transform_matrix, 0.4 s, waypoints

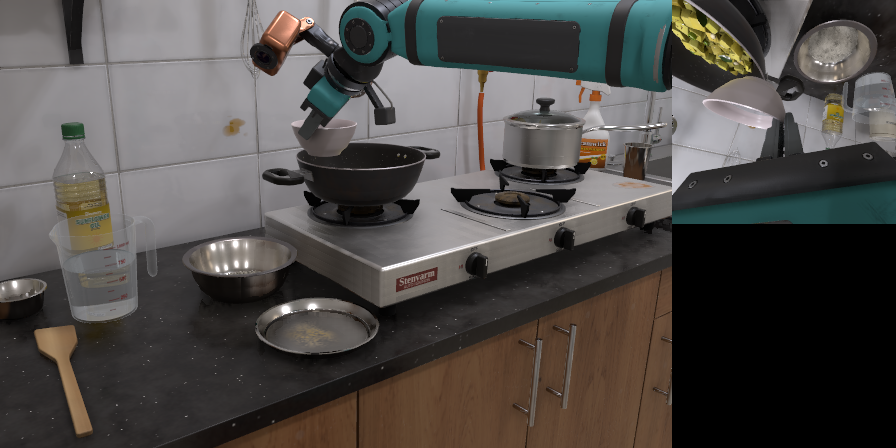R 882 206 1129, 72 5 -69, -41 83 -37, 4. Camera 9 761 1300, 78 -54 -31, -57 -82 0
matrix: -0.558 -0.414 0.719 0.882 -0.553 0.832 0.050 0.206 -0.619 -0.370 -0.693 1.129; gripper: 0.004

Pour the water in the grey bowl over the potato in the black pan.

matrix: -0.568 -0.396 0.721 0.906 -0.547 0.837 0.030 0.167 -0.616 -0.377 -0.692 1.127; gripper: 0.000
